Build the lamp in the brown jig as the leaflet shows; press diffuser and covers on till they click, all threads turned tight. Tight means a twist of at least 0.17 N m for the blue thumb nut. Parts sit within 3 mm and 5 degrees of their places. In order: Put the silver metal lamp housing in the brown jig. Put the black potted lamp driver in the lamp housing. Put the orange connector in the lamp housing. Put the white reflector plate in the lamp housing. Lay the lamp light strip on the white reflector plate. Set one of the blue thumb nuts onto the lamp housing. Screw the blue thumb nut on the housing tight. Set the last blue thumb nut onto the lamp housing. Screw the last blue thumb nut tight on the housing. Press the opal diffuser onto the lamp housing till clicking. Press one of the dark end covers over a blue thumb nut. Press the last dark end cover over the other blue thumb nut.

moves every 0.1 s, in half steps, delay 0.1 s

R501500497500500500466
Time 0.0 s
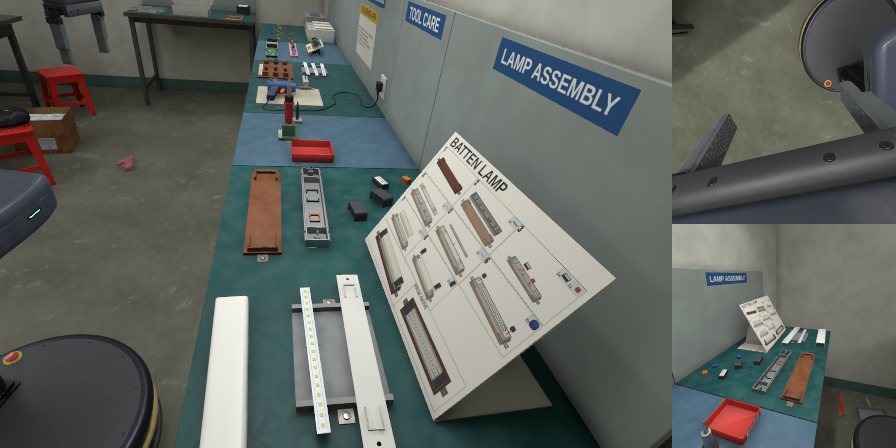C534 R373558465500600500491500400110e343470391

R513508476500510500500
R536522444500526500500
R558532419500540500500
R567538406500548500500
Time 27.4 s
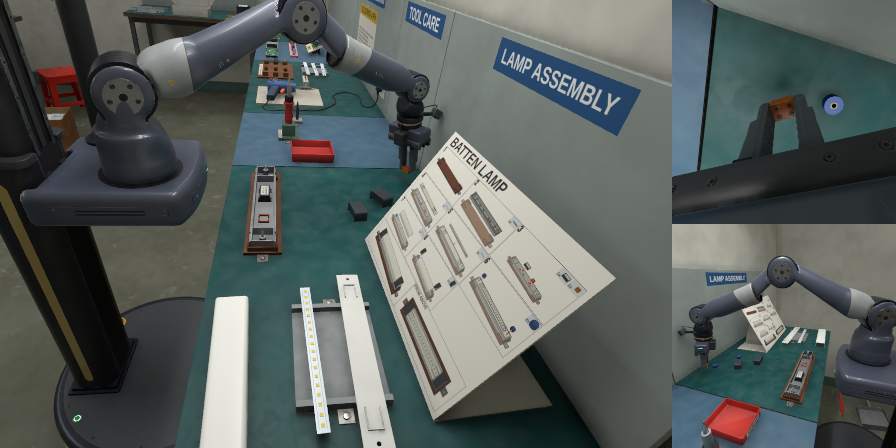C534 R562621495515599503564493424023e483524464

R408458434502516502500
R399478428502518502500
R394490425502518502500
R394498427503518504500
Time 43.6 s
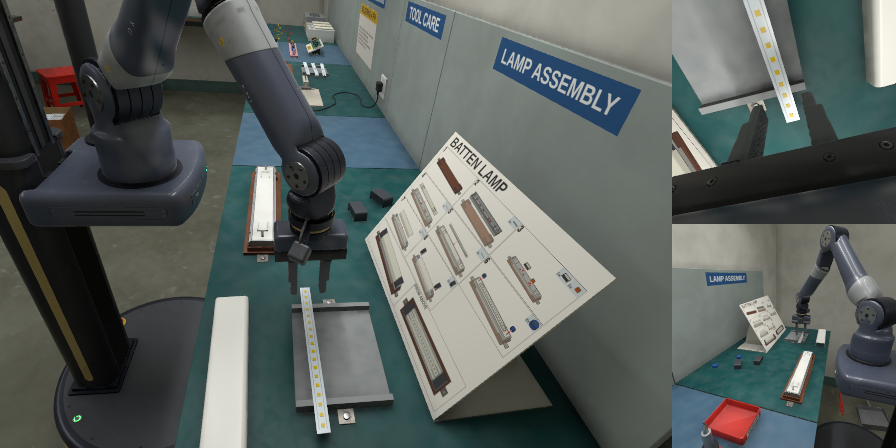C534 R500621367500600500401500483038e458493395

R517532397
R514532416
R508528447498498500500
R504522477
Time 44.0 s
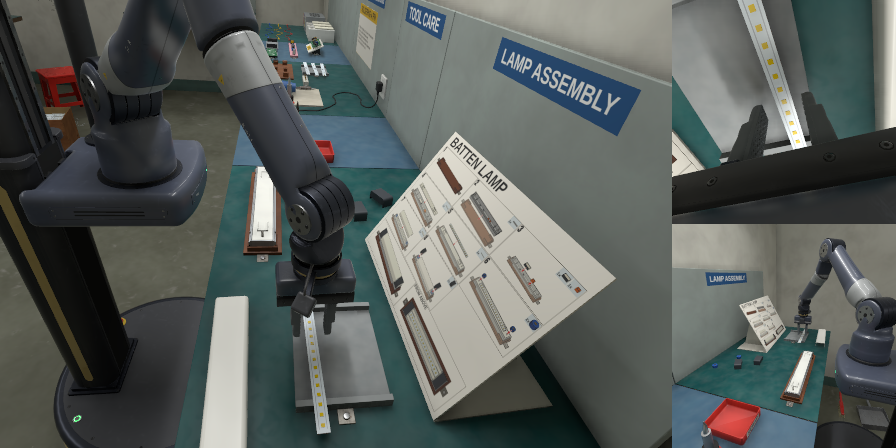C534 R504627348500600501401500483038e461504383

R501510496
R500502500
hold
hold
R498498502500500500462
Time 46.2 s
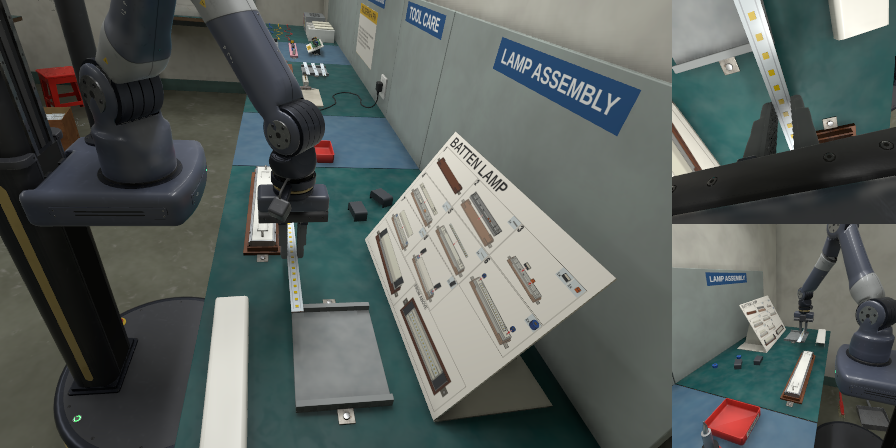C534 R491612383500600499401500484017e449483406

R457500624
R456502622502502500500
R457502624
R457502626
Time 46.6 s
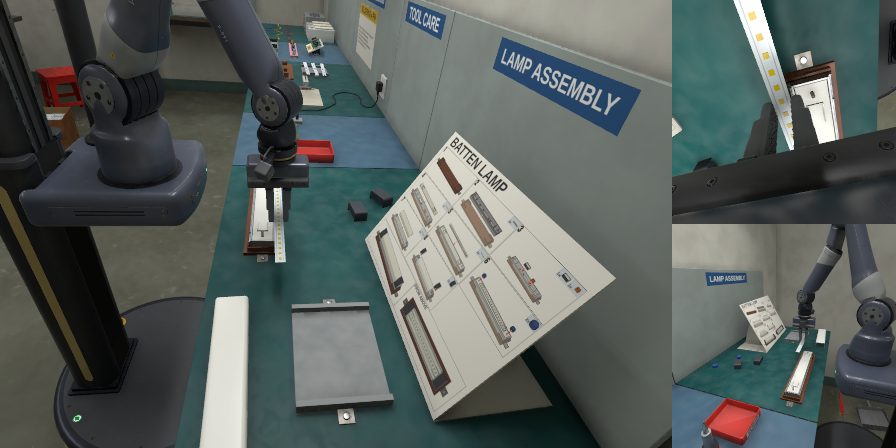C534 R481612410501600499401500485017e444478420

R457506624502502500500
R459516616
R464524607
R476530574
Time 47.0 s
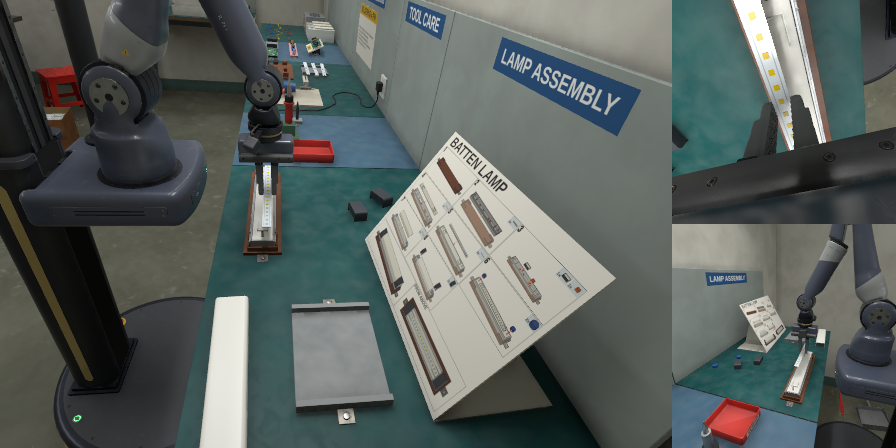C534 R471614436501600499401501486017e442476434

R488534541
R495524517
hold
hold
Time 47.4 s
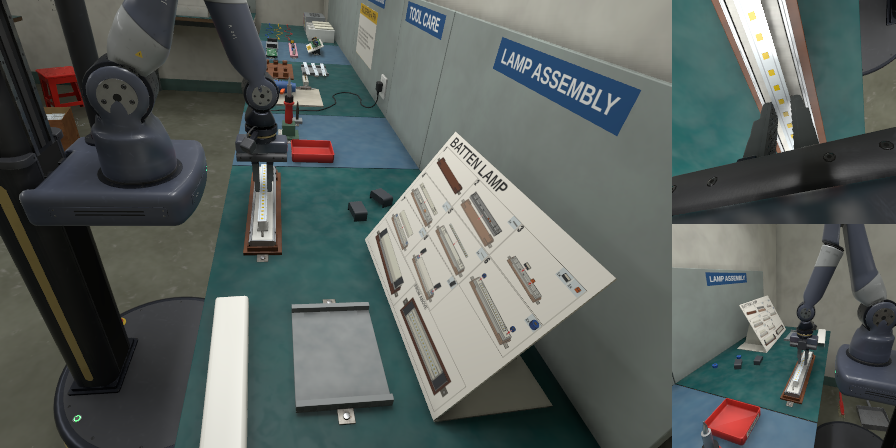C534 R468620447501600500401501486017e447479442

hold
hold
R502500498
R504500497
hold
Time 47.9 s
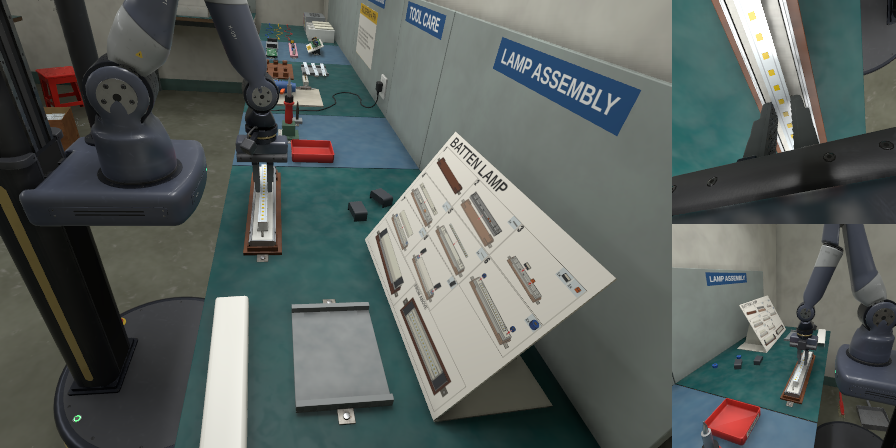C534 R468620447501600500401501486017e448479442

hold
hold
R498510500
R498520500
R498522498
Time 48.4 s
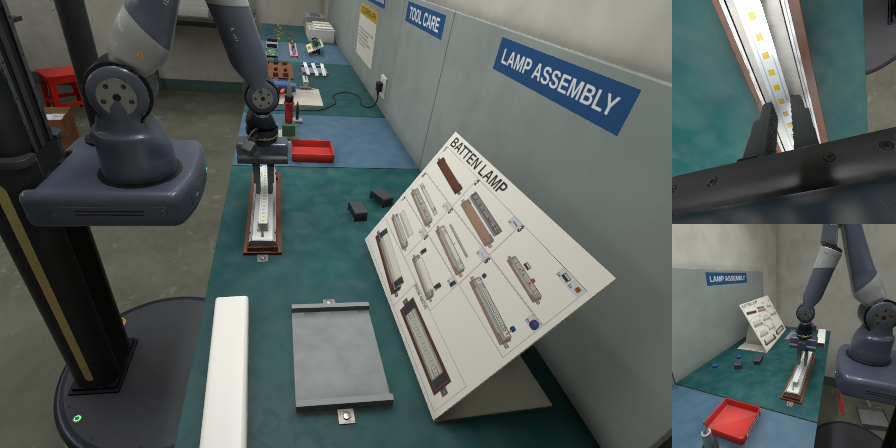C534 R468622447501600500401501486017e449480442

R500520498500500500511
R500512498
hold
hold
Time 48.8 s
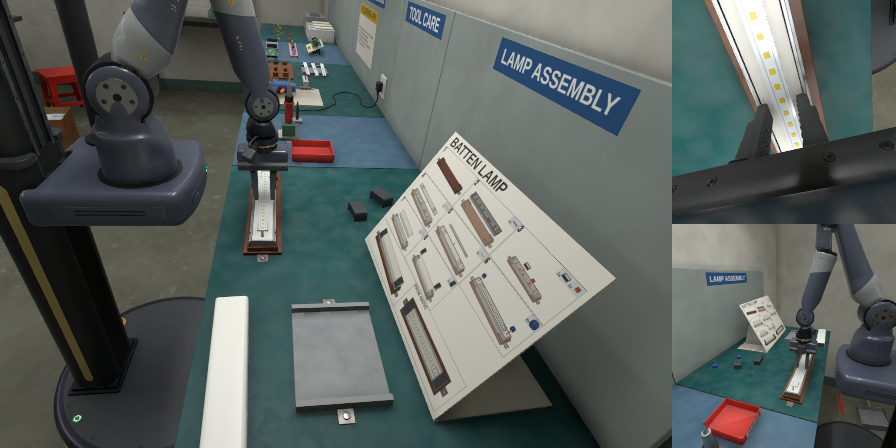C534 R468625447500600500401500486028e454483443

hold
hold
R498478500
R504454499500496500500
R531448500500474500500
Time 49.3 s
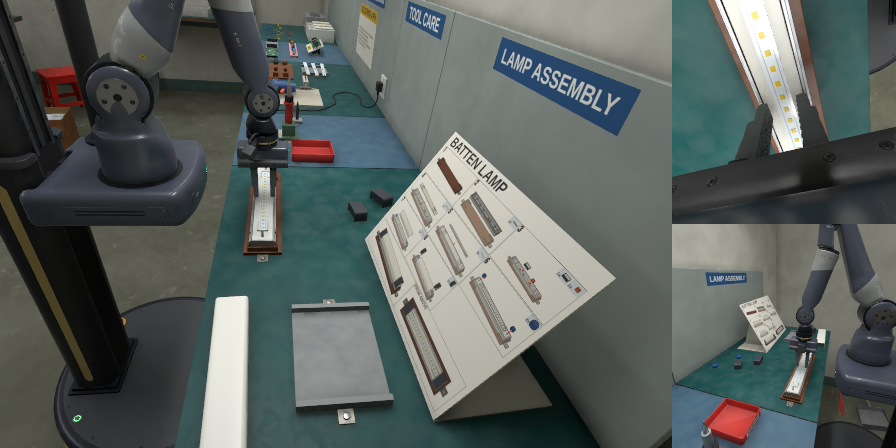C534 R468622447501600500401501486028e452482443

R562454502500450500516
R584468502500434500500
R596482502498424500500
R602492503498418500500
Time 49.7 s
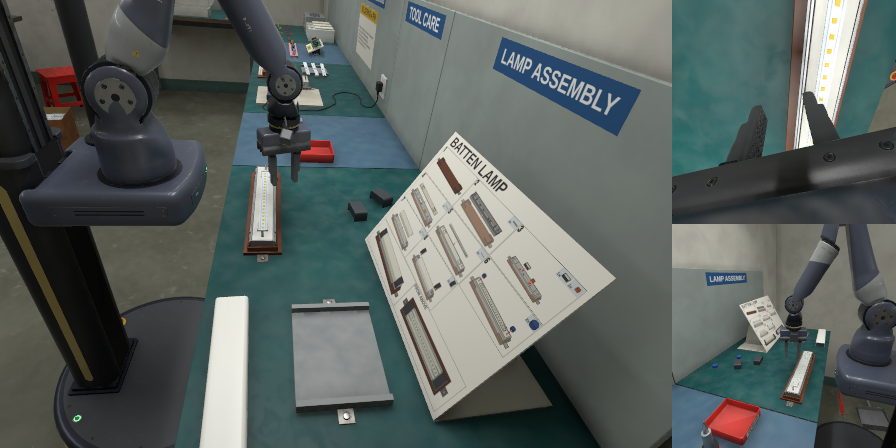C534 R483614448501600500414501448044e446478439

R605496504500416500500
R600498503500418500500
R603498505500418500500
R603498505500418500500
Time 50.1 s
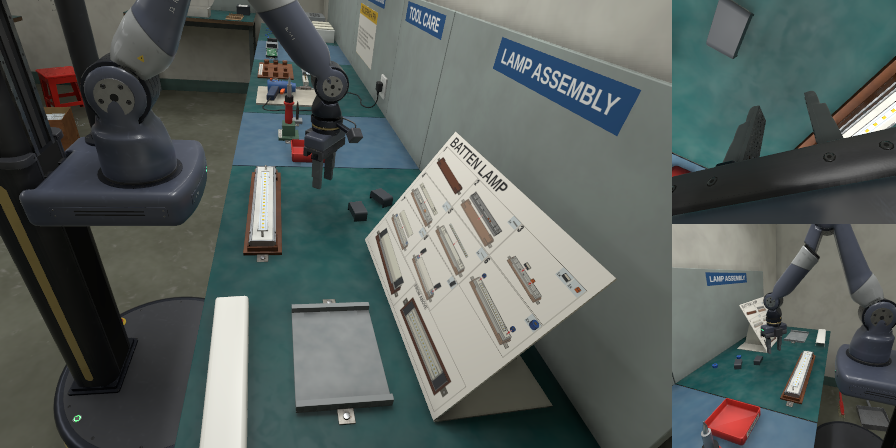C534 R506613449500600500461500408044e456484440

R600498503500418498500
R602498503500416498500
R603498505500416498500
R601500505500418498500
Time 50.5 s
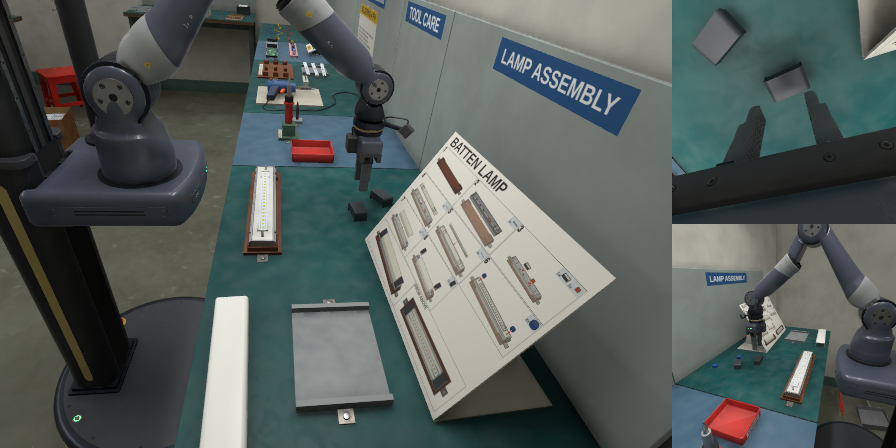C534 R528613450500600500523500403044e468493440

R600504503500418498500
R594512502498424500500
R584520502500432498500
R562526502500450498500
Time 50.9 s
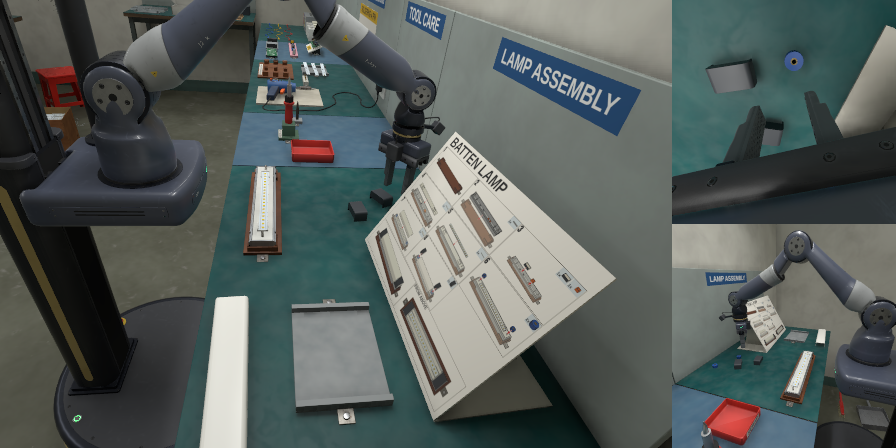C534 R550615451499600500573500431044e479506441

R535528499500470498500
R512518500
hold
hold
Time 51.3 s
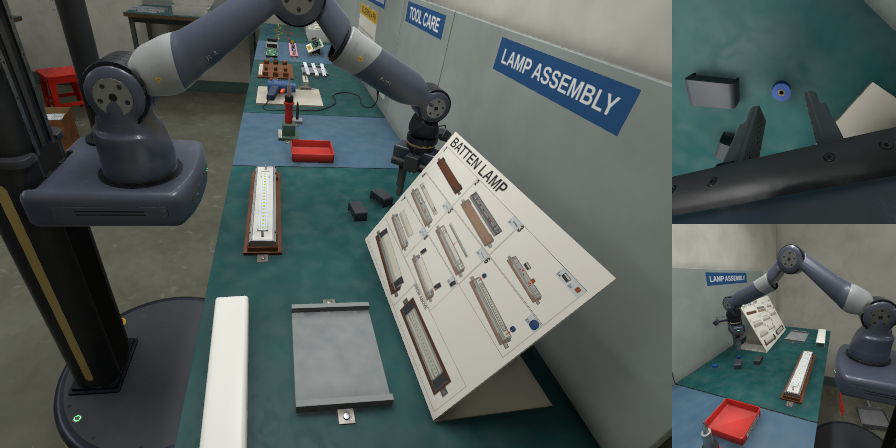C534 R557620451500600500585500447044e486515441

hold
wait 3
R496496501
hold
R498498498
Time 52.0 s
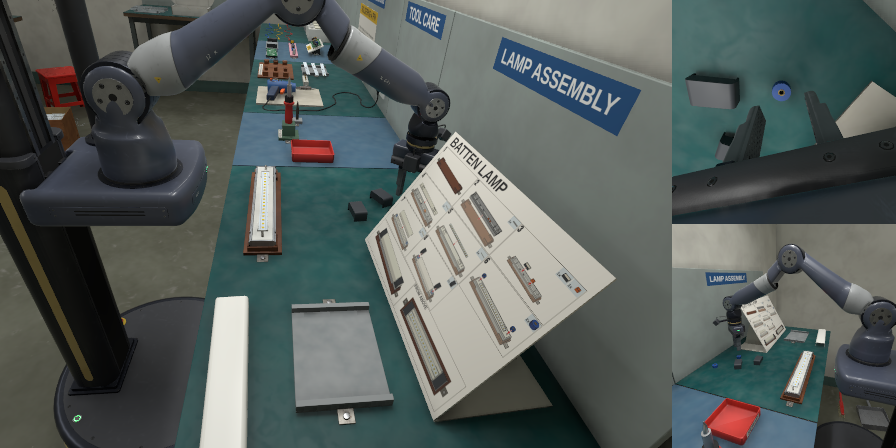C534 R556620451500600500585500447044e485515441

hold
hold
R496530499
R493560497
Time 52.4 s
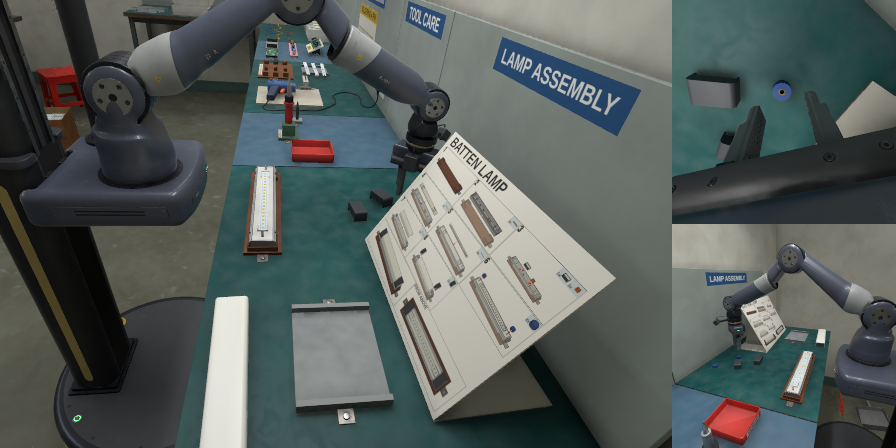C534 R556620451500600500585500447044e485515441

R494564499
R496544499
R496522499
hold
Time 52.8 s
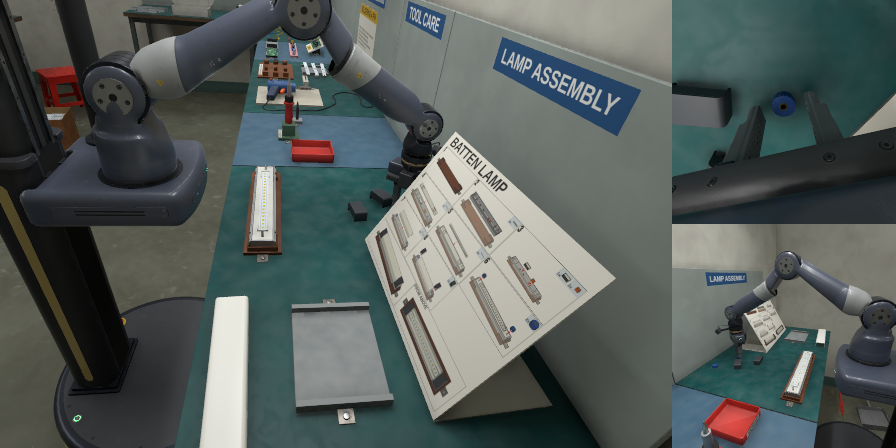C534 R555632451500600500585500447044e488521442

hold
hold
R500498500500498500460
R500498500500498500460
R498498498500500500460
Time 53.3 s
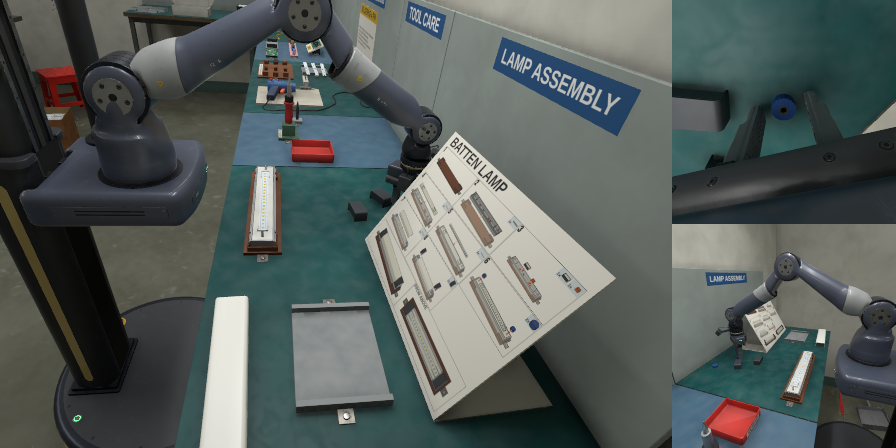C534 R555633451500600500585500447039e489522442

R498498498500500500466
hold
hold
R498486500
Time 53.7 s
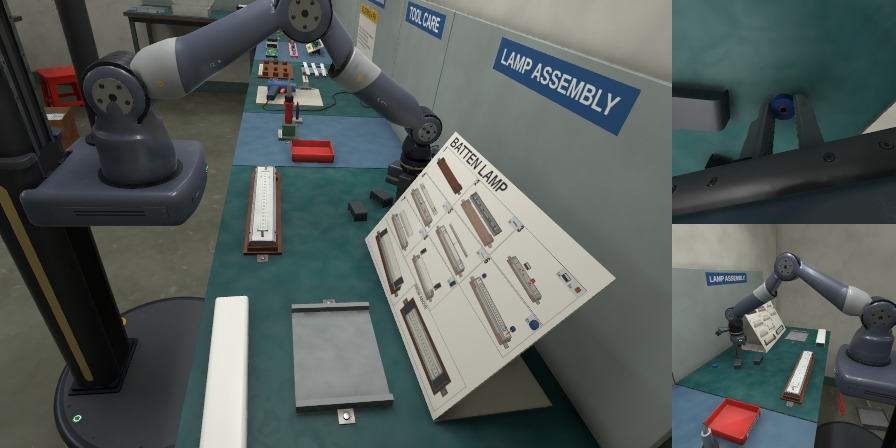C534 R555633450500600500585500447023e489522442

R498464500
R488440502500494500500
R473422507500480500500
R448418518500460500500
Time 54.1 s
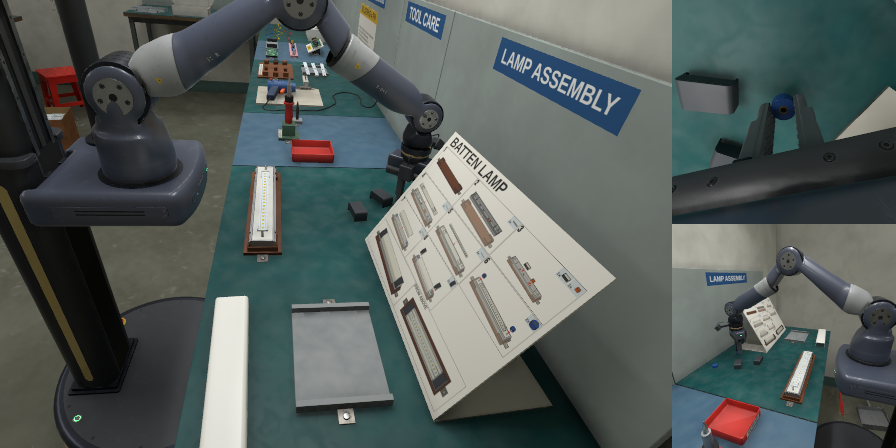C534 R554624451500600500587500451023e486517442

R422436527500438500500
R405462535500424502500
R403482535500420502500
R401492535500418500500
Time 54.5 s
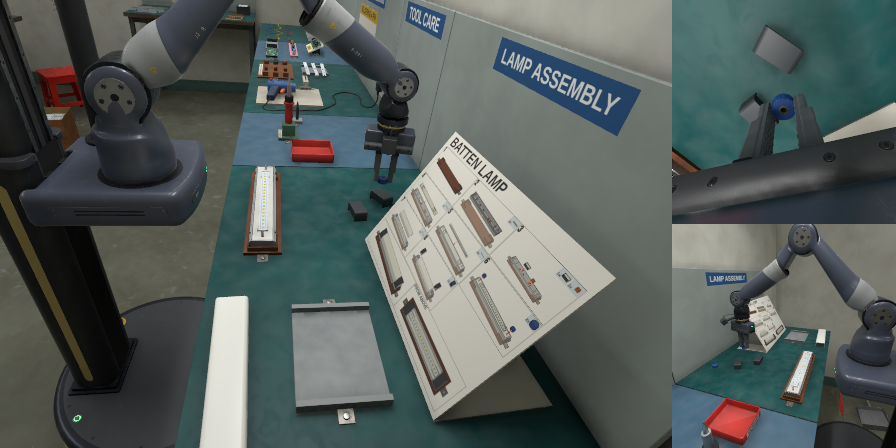C534 R537612458500600500600500497023e474500444

R399496536500418500500
R399500536498420502500
R397500536498418502500
R401500535500418500500
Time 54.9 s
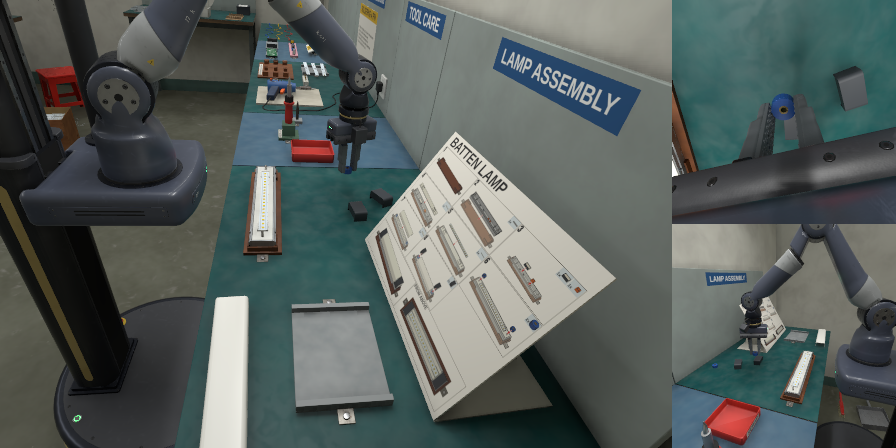C534 R515612466500600499583500555023e463490448

R401500535500418500500
R399500536500418502500
R399498536500418502500
R399500536500418502500
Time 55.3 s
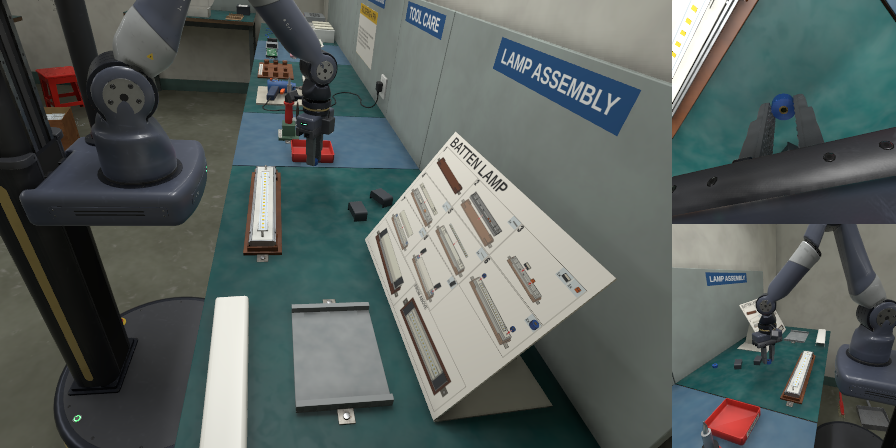C534 R493612474500600499535501594023e452484452

R401502535500420500500
R401508535500420500500
R406514532500424502500
R427520524500440502500
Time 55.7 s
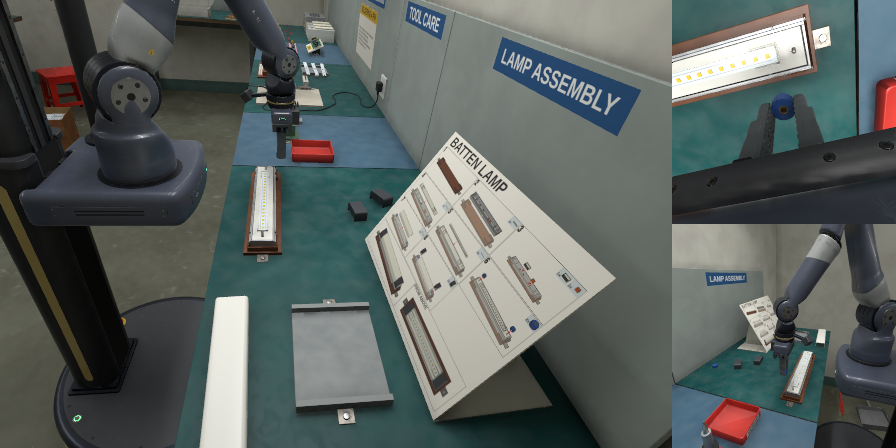C534 R472613482501600499475501597023e441480456

R452526517502460502500
R475524509502480502500
hold
R498500498500500500500
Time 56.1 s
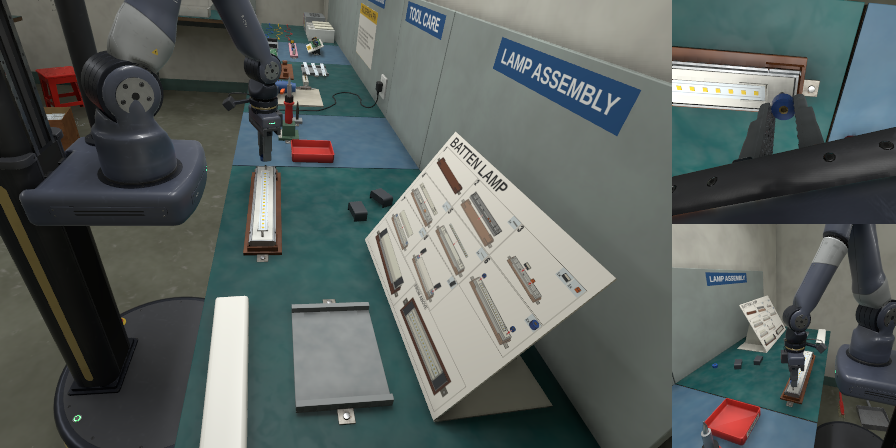C534 R463618485500600500451500587023e439481462

hold
hold
R504510497
R506520497
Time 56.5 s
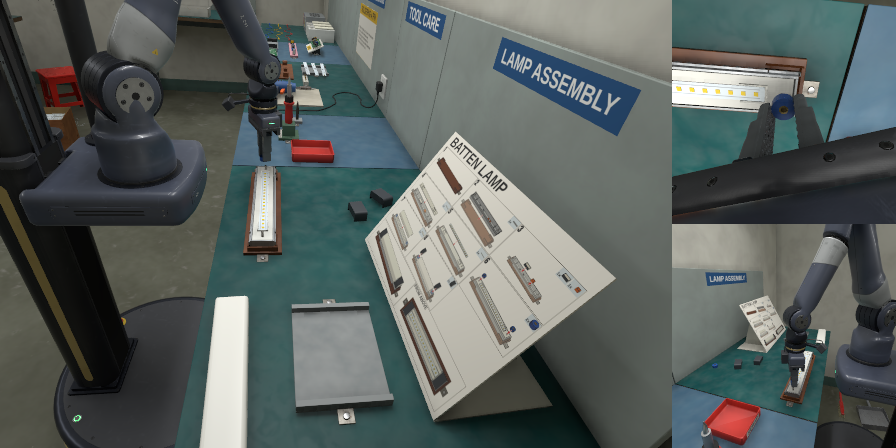C534 R463618485500600500451500587023e439481462

R504522497
R500518498
R500510498
hold
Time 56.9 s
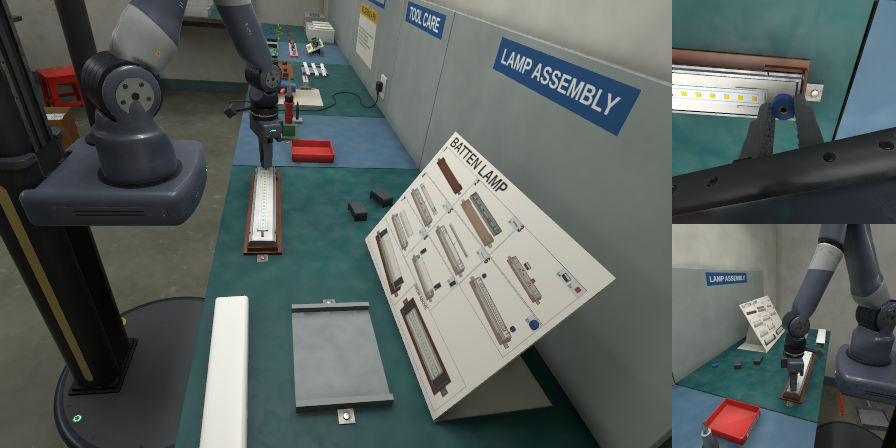C534 R463622485500600500451500587023e442484465

hold
R500504498
R500508498500508500500
R500506498500550500500
R498502498500594500500
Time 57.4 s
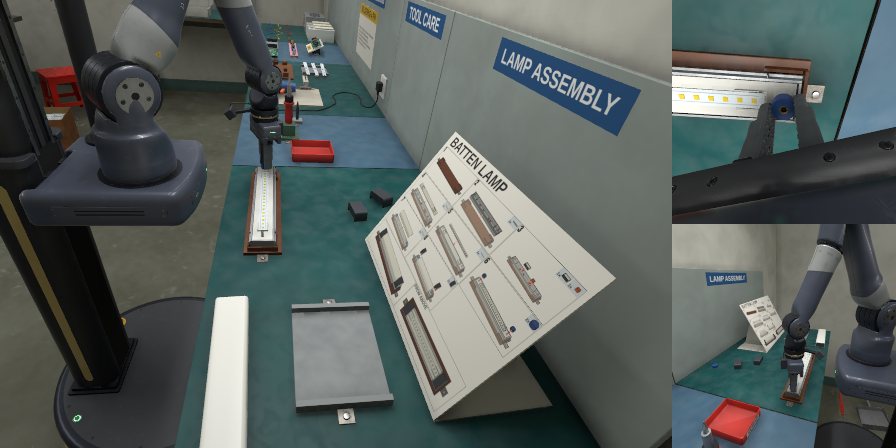C534 R463623485500600500453500588023e443484466

R498502498500616500500
R498502500502620500500
R498502500502618500500
R498502500502620500500
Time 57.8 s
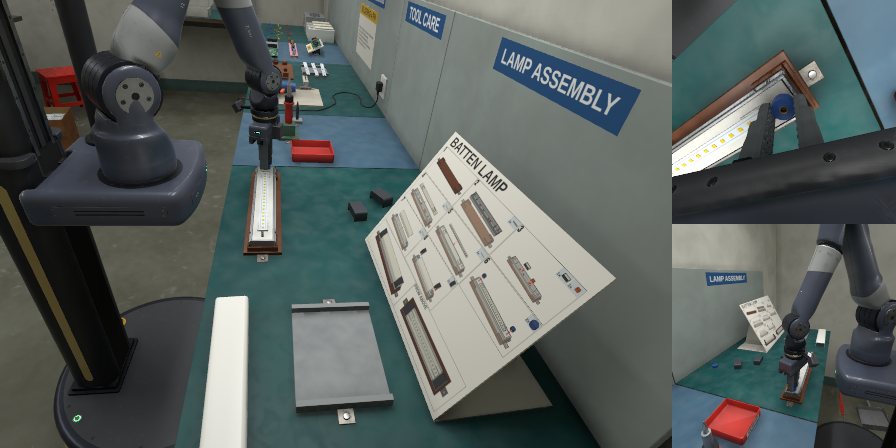C534 R463623485500600500528500596023e443484466

R500502500502618500500
R500502500502622500500
R500502500502620500500
R500502502502618500500
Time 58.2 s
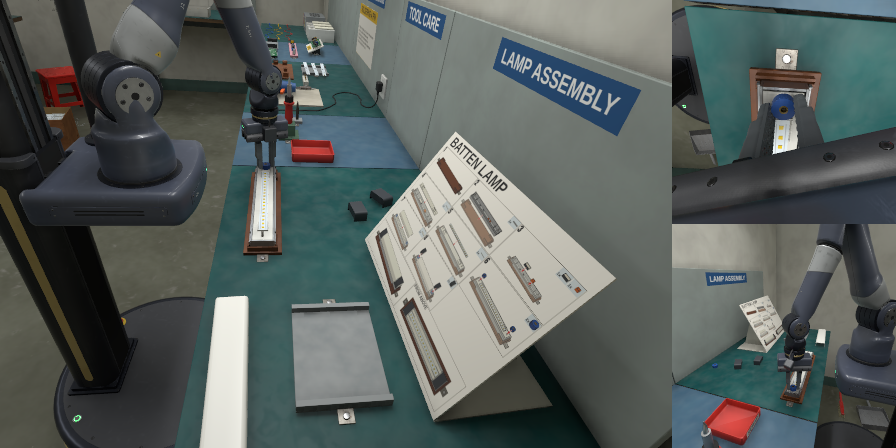C534 R463624485500600499593500538023e443485466

R500502502502620500500
R500502500502618500500
R500502500502620500500
R502502500502620500500
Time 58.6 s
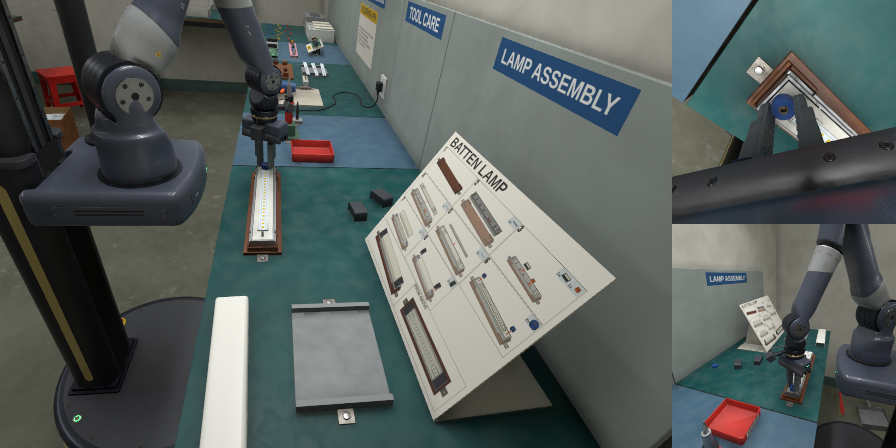C534 R463624485500600500588500452023e444485466

R502502500500622500500
R500502500500622500500
R500502498502620498500
R500502498502618500500
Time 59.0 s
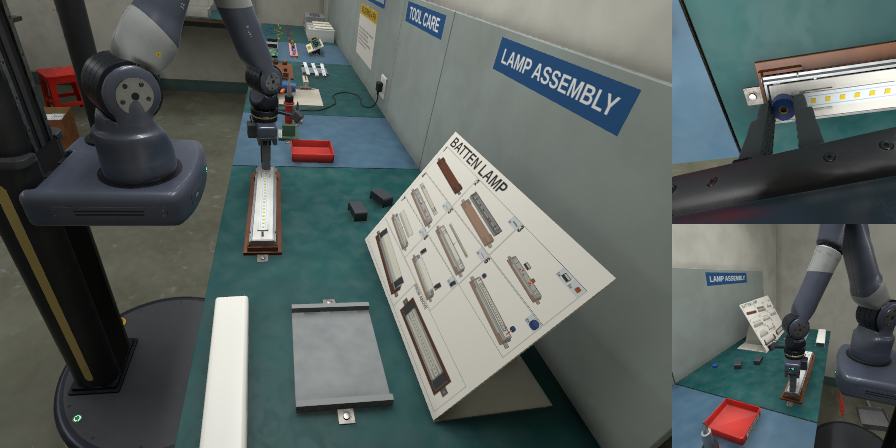C534 R463624485500600500517500401023e444485466

R502502498500620500500
R502502498500622500500
R500502498502620500500
R500502498502620500500
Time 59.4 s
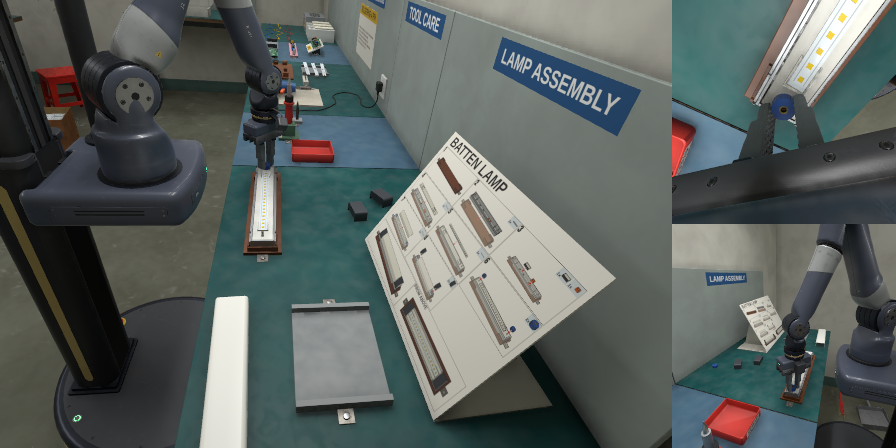C534 R463624485500600500435500424023e444485466

R499502496500620500500
R499502496500620500500
R499502496500618500500
R499502496500604500510
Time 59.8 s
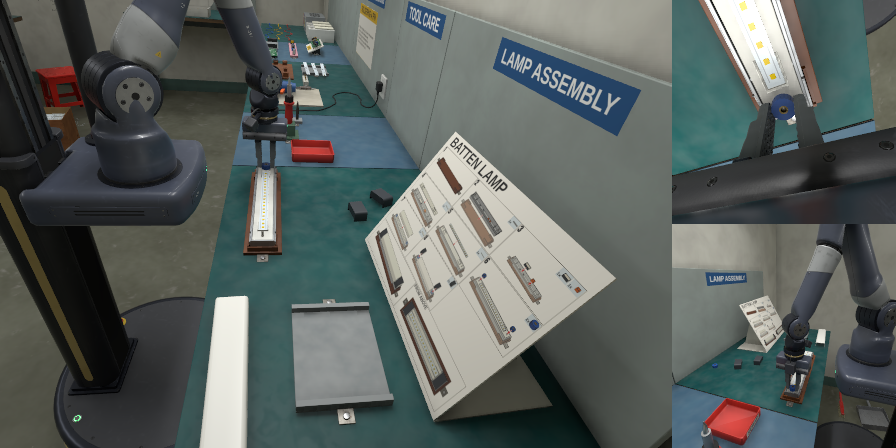C534 R463624485500600500400500504023e444485466

R499502496500568500500
hold
hold
R498498498500492500500
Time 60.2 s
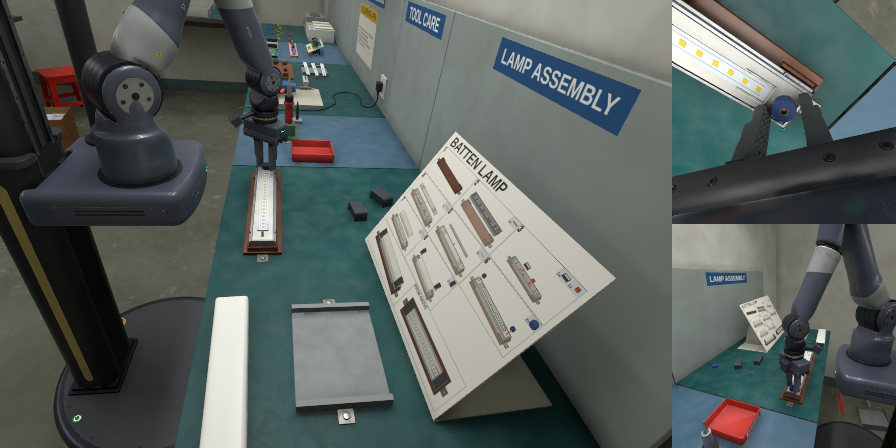C534 R463624485500600500414500552033e444485466

R498498498500450500500
R500498498500406500500
R500498498500386500500
R500498500500384500500
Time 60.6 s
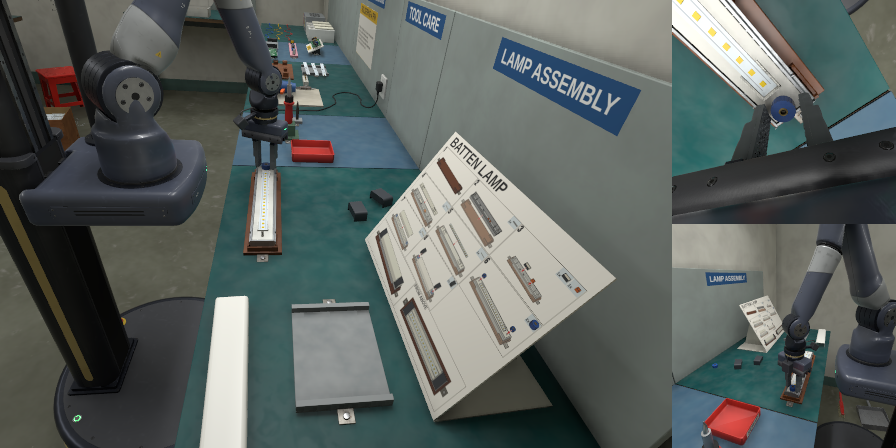C534 R463624485500600500402500517033e444485466

R500500500500380500500
R500500498500380500500
R500498498500384500500
R500498498500380500500
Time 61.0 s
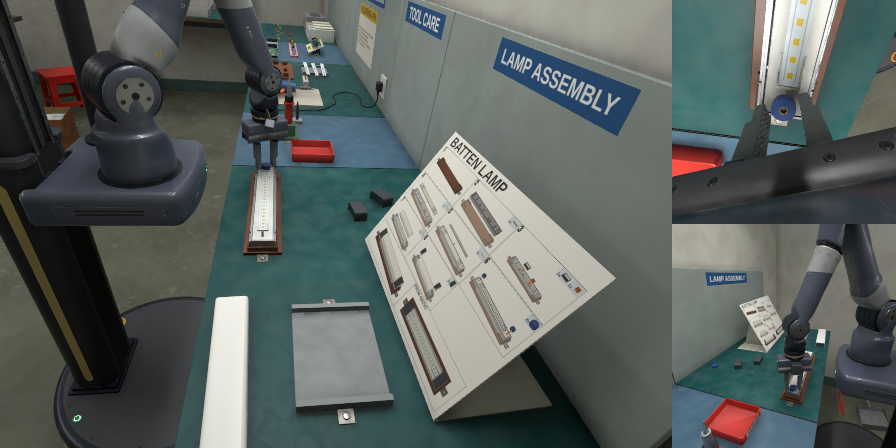C534 R463624485500600500424500435033e444485466

R500498498500380500500
R500498498500384500500
R500498498500380500500
R500500498500380500500
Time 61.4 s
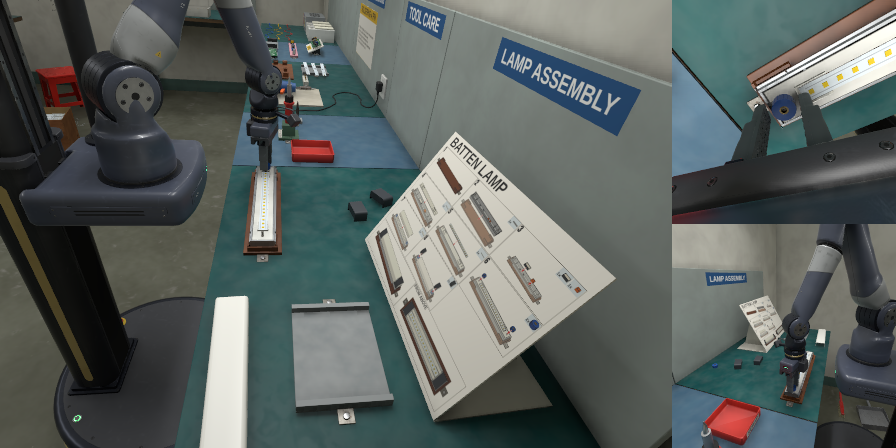C534 R463624485500600500502500400033e443484466

R500500498500380500500
R500498498500380500500
R500498498500380498500
R500498498500382498500
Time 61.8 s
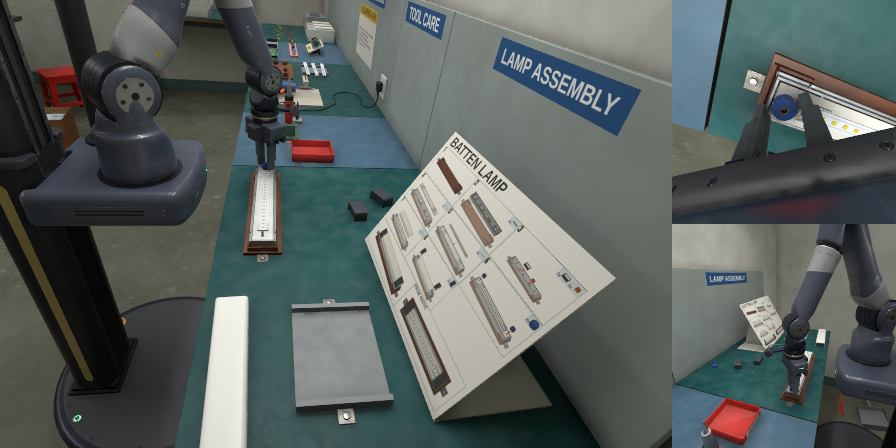C534 R463624485500600500580500440033e444484466

R500500498498382500500
R500500498498382500500
R500498498500382500500
R500498498500380500500
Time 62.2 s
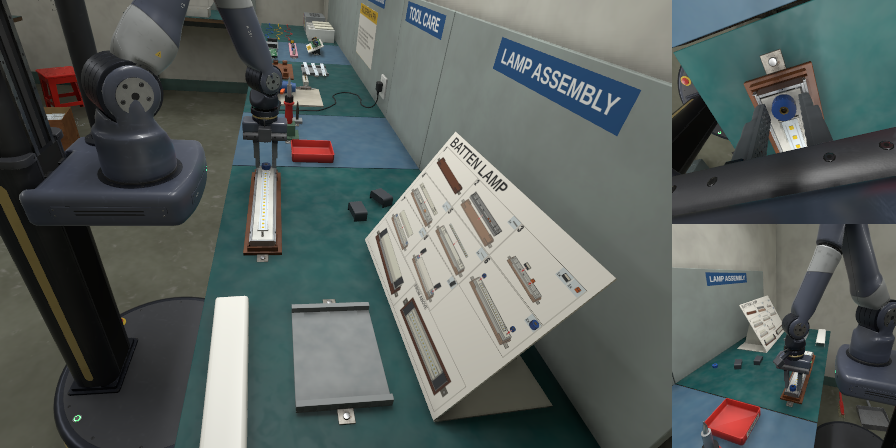C534 R463624485500600500597500523033e444485466

R500498498500382500500
R498500498500382500500
R500498498500382500500
R500498498500386500500
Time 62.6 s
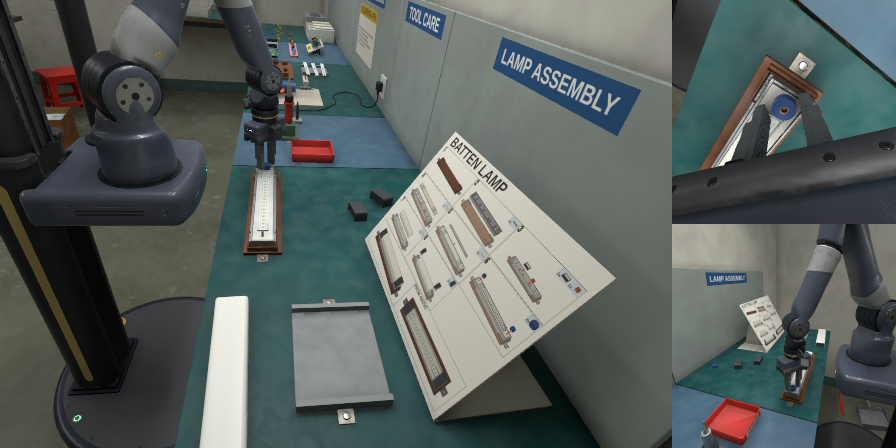C534 R463623485500600500543500590033e443484466

R500498500500414500500
R500500498500448500467
R500500498500476500500
hold
